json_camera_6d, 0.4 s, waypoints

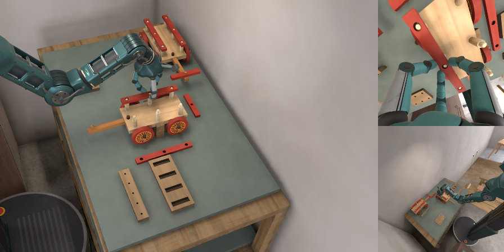R -142 -125 1538, -6 69 72, -61 55 -57, 23, tips 0 -18 150, 22 13 153, -14 8 150. Base. Camera 2040, 7 -65 -76
{"arm": {"position": [-0.142, -0.125, 1.538], "rotation": [0.794, 0.469, -0.387, -0.606, 0.551, -0.574], "gripper": 0.023, "thumb": [0.000, -0.018, 0.150], "index": [0.022, 0.013, 0.153], "middle": [-0.014, 0.008, 0.150]}, "base": [0.000, 0.000, 0.000]}

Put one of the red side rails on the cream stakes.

{"arm": {"position": [-0.142, -0.123, 1.537], "rotation": [0.793, 0.475, -0.381, -0.606, 0.552, -0.574], "gripper": 0.045, "thumb": [0.000, -0.031, 0.152], "index": [0.027, 0.015, 0.153], "middle": [-0.028, 0.016, 0.153]}, "base": [0.000, 0.000, 0.000]}
